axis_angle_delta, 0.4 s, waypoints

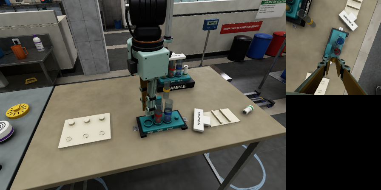R 818 -170 976, 0 0 -100, 98 18 0, 23. Base. Camera 1230 -269 1369, -77 15 -61, 21 98 -2

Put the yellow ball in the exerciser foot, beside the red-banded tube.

position: 0.0 0.0 -2.2; rotation: -0.56 0.67 -0.49 0.2; gripper: 2.0
base: 0.0 0.0 0.0
